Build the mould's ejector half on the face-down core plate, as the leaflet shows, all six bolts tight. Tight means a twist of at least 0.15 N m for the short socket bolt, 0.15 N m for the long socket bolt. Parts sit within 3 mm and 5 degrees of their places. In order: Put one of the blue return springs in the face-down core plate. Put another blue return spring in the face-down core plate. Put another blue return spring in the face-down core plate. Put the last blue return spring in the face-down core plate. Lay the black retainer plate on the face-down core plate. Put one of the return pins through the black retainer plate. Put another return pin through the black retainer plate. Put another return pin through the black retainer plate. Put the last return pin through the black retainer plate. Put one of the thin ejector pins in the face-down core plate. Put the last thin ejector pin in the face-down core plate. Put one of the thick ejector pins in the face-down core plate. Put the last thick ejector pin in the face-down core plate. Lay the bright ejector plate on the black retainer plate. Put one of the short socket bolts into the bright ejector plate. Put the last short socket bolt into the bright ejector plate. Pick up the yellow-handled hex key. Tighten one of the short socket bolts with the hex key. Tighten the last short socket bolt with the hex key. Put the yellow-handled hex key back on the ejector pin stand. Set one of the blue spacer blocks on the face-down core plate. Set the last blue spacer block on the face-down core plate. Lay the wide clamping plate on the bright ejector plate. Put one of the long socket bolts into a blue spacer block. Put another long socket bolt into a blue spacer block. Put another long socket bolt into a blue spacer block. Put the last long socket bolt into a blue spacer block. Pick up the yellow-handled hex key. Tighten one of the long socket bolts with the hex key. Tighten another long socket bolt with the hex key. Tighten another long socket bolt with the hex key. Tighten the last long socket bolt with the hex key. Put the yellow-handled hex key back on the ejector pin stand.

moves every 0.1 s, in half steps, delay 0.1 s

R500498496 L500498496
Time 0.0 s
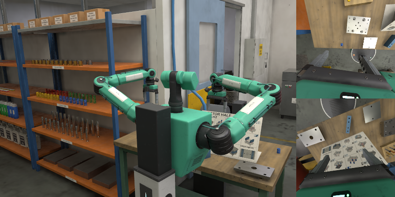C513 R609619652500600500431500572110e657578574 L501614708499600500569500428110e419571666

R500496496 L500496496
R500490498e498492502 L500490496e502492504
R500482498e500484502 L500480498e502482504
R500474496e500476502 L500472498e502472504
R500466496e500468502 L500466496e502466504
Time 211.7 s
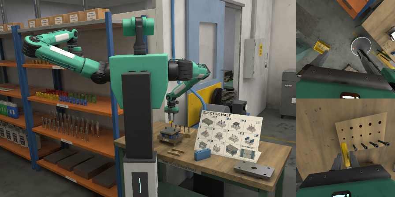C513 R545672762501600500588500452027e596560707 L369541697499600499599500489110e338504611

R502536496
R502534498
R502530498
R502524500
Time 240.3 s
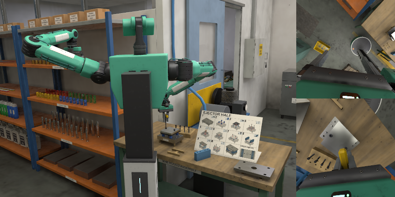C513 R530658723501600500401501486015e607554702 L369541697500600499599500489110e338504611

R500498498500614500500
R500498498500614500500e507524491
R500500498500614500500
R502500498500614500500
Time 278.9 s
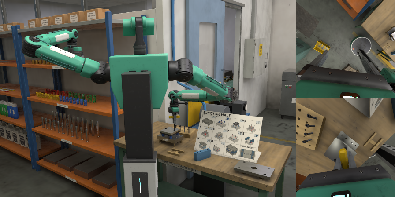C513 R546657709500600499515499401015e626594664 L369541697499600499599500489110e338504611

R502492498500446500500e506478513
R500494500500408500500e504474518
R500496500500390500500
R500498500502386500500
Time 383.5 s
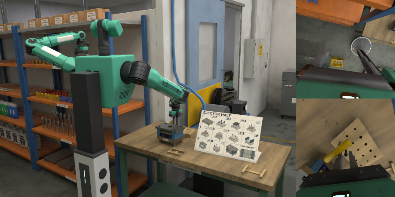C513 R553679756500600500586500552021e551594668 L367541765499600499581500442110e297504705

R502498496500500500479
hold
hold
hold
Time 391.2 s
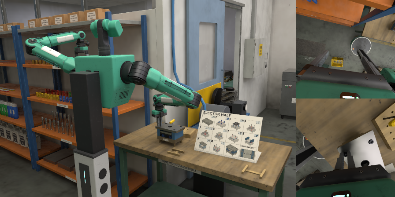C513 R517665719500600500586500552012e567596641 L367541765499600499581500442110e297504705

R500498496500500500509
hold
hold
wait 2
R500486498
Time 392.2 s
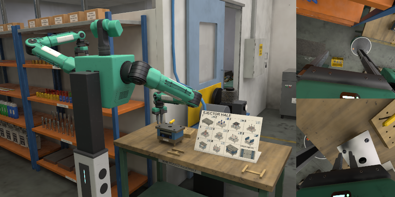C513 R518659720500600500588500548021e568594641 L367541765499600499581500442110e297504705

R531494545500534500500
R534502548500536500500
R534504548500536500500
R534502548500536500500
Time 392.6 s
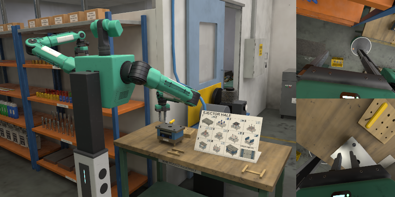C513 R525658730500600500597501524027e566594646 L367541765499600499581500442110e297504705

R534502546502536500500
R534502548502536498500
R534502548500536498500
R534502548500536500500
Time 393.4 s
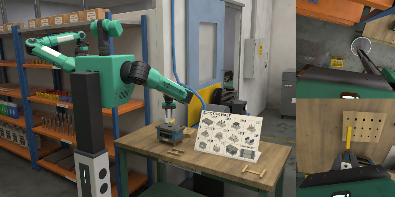C513 R540660753499600500595500470027e557594661 L367541765499600499581500442110e297504705

R529510541502530498500
R519516528500520500500
R509520511500510500500
R502516500
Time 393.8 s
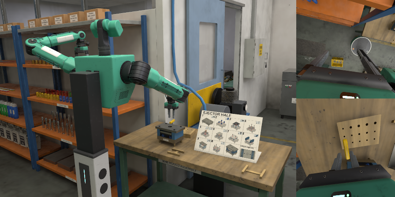C513 R545664761500600499588500452027e551593669 L366541765499600499581500442110e297504705

R500508498
R502500498502500500500
hold
hold
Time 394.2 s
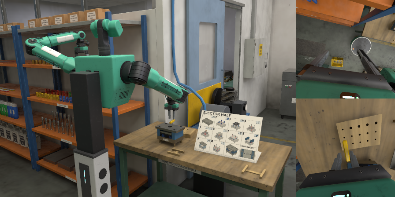C513 R545665761500600500588500452027e550593669 L367541765499600500581500442110e297504705

hold
hold
R504508496502502502500
R507518493505502506500
R506528495
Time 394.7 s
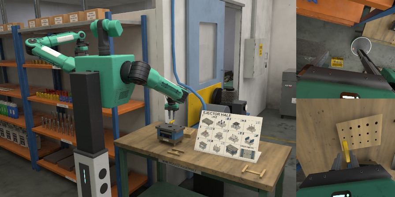C513 R546666761499600501587501451027e550594669 L366541765499600499581500442110e297504705

R502534498
R498538498
R498536498
R500536498
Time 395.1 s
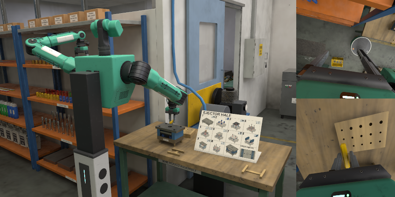C513 R546674761498600502587503451027e548597669 L367541765499600499581500442110e297504705

R500534498
R500530496
R500526496
R500514498
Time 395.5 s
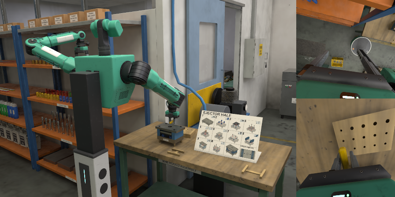C513 R546682761498600502587503451027e545599670 L367541765499600499581500442110e297504705

hold
hold
R502498496500500500473
hold
hold
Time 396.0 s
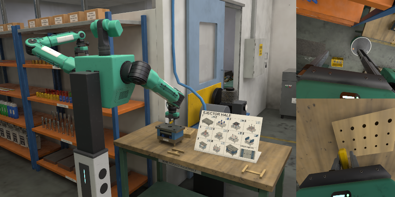C513 R546683761498600502587503451027e543600671 L366541765499600499581500442110e297504705

hold
hold
hold
R500484498
R500470498
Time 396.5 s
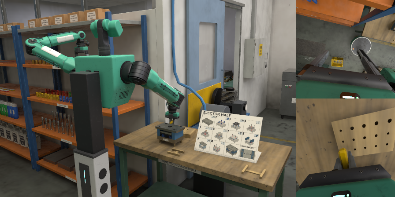C513 R546683761498600501587503451015e543600671 L367541765499600499581500442110e297504705

R500460496
R500456496500498500500
R497450492500486500500
R495446489500470500500
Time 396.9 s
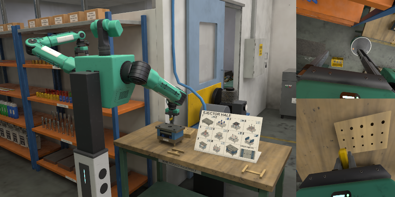C513 R546674761498600502588502453015e547597669 L367541765499600499581500442110e297504705

R494454483502444500500
R489466477502420500500
R487474473502408498500e520490486
R487472475502404498500
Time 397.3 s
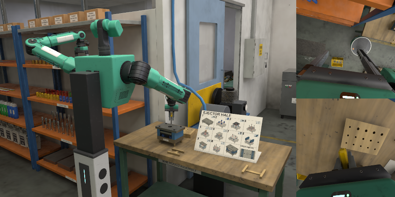C513 R544666757498600502600502498015e554593665 L367541765499600499581500442110e297504705

R489472473502404498500
R487472473502404498500
R487474473500404498500
R489472473500404498500
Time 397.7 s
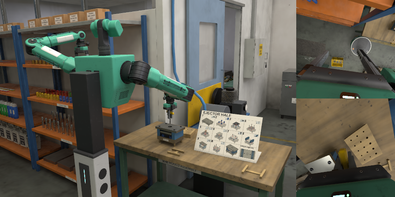C513 R541659751499600501569500573015e560588661 L367541765499600499581500442110e297504705

R487472473500406498500
R487472473500404498500
R487472473500404500500
R489472475500404500500
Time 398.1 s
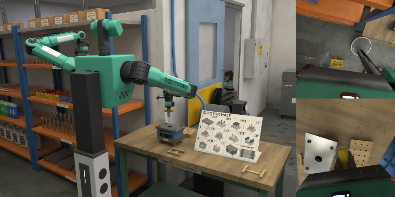C513 R538655747499600501512499599015e564584659 L367541765499600499581500442110e297504705

R487472473500402500500
R487472473500404498500
R487472473500404498500
R487474475500408500500
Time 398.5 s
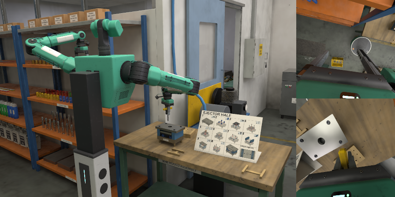C513 R535649742500600500443500582015e568578656 L367541765499600499581500442110e297504705

R489476475500412500500
R489476477500420500500
R492478481500430498500
R494484483500440498500
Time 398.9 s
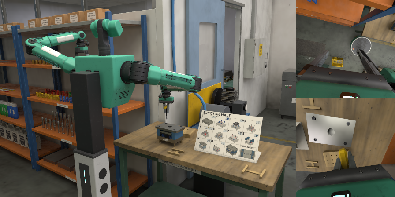C513 R532644737500600500405500532015e571573654 L367541765499600499581500442110e297504705

R494496487500452500500
R495510489500464500500
R497518492500480500500
R500518496
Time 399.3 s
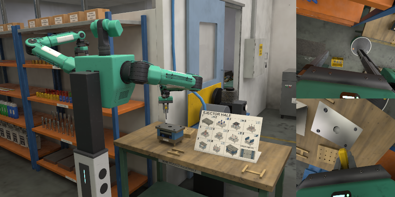C513 R531644735500600500400500499015e572571653 L367541765499600499581500442110e297504705

R500512496500498500500
R500506496
hold
hold
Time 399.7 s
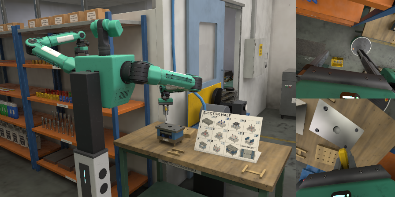C513 R531647735500600500400500498015e571573653 L367541765499600499581500442110e297504705

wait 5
R500506498
R500514498
R500516496
R502512496
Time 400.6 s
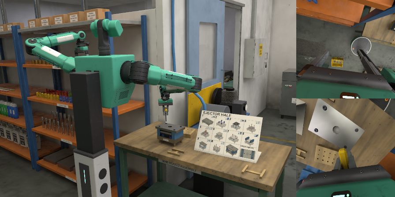C513 R531649735500600500400500498015e571574654 L367541765499600499581500442110e297504705

R502510496
R500508496
R500506498
R500506498500502500500
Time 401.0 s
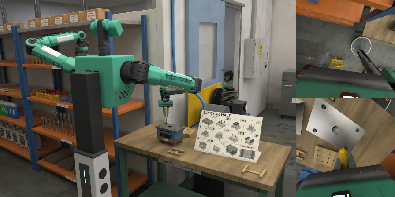C513 R531651735500600500400500498015e571575653 L367541765499600499581500442110e297504705

R502504498500516502500
R502500498500534504500
R502498498500566504500
R500498498500594502500
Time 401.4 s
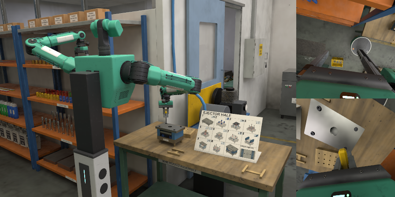C513 R531653735499600499401499511015e570576653 L367541765499600499581500442110e297504705

R500498498500606500500
R500498498500608500500
R500498498500610502500e493528493
R500498498500610502500
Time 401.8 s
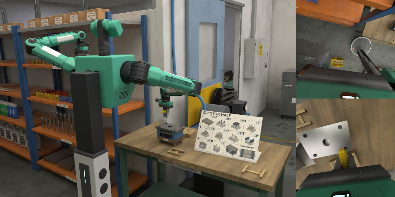C513 R531653735499600500435499576015e570580652 L367541765499600499581500442110e297504705

R502498498500610500500
R502498498500608500500
R502498498500608500500
R502498498500610500500
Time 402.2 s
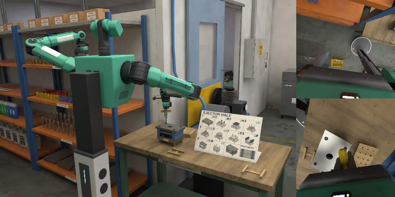C513 R531653735499600501512499599015e568585650 L367541765499600499581500442110e297504705

R502498498500610500500
R502498498502608500500
R502498498500612500500
R504498498500612500500
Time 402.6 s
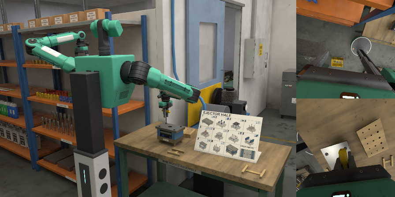C513 R531653736500600501581499559015e566590649 L366541765499600499581500442110e297504705

R504498498500610498500e482532498
R502498496500610498500
R502498496500610500500
R502498496502610500500
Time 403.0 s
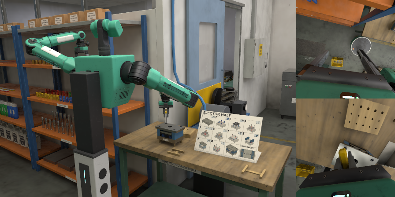C513 R532653735502600500598498479015e563597648 L366541765499600499581500442110e297504705

R502498496500608500500
R502498496500608500500
R502498496500608500500
R502498496500608498500
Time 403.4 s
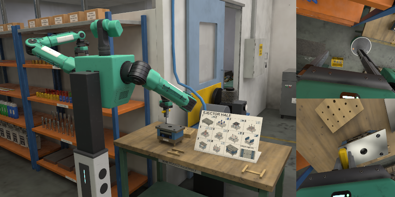C513 R532653735501600499542499409015e558605646 L367541765499600499581500442110e297504705

R502498496500610500500
R502498496500610500500
R500498496500610500500e482518502
R500498496500602500500
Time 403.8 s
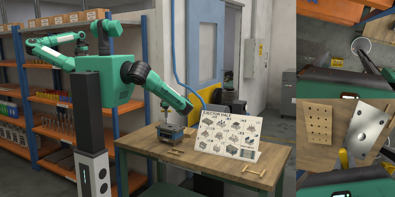C513 R532653735500600499471499404015e554610646 L367541765499600499581500442110e297504705

R500498498500564500500
hold
hold
hold
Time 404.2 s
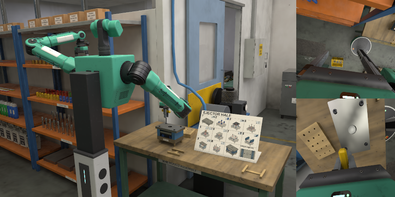C513 R532653735500600498429499430015e551613646 L367541765499600499581500442110e297504705

R500494496500486500500
R500492496500476498500
R500490496500478498500
R502490496500478500500
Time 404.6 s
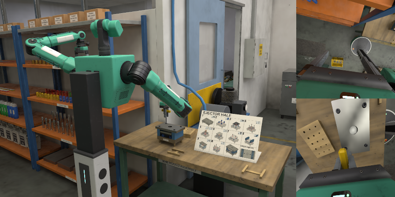C513 R532652735501600498436499423015e552612646 L367541765499600499581500442110e297504705

R502492498500446500500
R502494500500408500500
R502496500500388500500
R500498498500386500500
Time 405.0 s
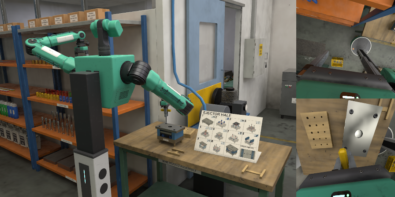C513 R532651735502600498472499404015e556607647 L366541765499600499581500442110e297504705

R500498498502388500500
R500496500502384500500
R500496498500386500500
R498498498500386500500
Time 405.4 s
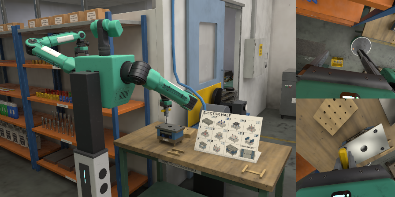C513 R532651735503600500556499417015e562599648 L367541765499600499581500442110e297504705

R498498498500384500500
R500498498500386500500
R500498498500388502500
R500498498500388502500
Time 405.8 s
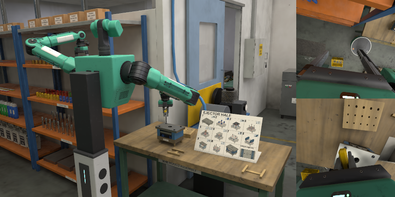C513 R532651736502600501599498489015e565592649 L367541765499600499581500442110e297504705

R498498498502386500500
R498498496502386500500
R499498494500386500500
R500498496500386500500
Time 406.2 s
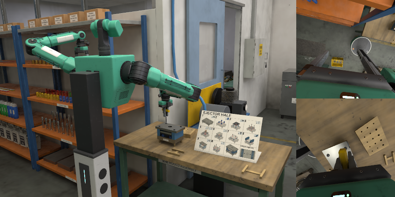C513 R531651736500600502573499568015e568586649 L367541765499600499581500442110e297504705

R500496496500384500500
R500498496500384500500
R502498496500386500500
R499498494500388500500
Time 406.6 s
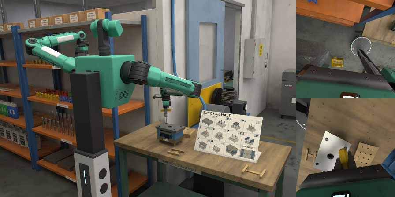C513 R531651736498600501495499600015e570581651 L367541765499600499581500442110e297504705

R502496496500386500500
R502498496500384500500
R502498496500386500500
R500498496500394500500
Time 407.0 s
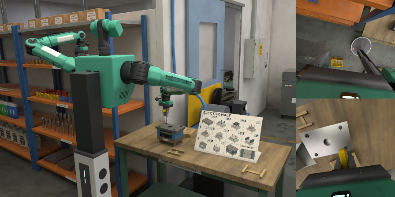C513 R531651735498600499415499553015e571576653 L367541765499600499581500442110e297504705

R502498496500432500500
hold
hold
R500498498502500500500
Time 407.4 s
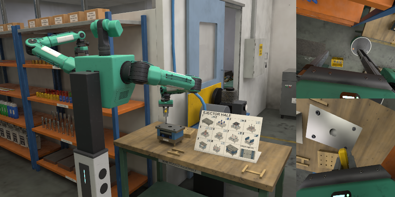C513 R531651735499600498401499515015e571574654 L367541765499600499581500442110e297504705

hold
hold
R502498496
R502500496
R502502496
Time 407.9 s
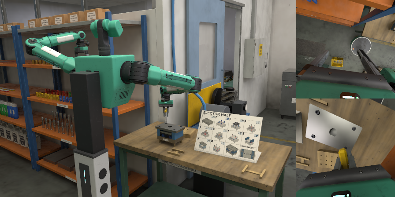C513 R531651735499600498401499515015e571574654 L367541765499600499581500442110e297504705

R502504496
R500506496
R500506498500502500500
R500504498500514500500
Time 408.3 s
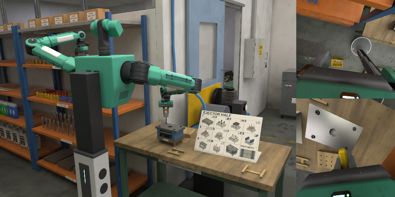C513 R531652735499600498401499515015e571575654 L367541765499600499581500442110e297504705

R500500498498534500500
R500498498500568500500
R500498498500598500500
R500498498500612500500
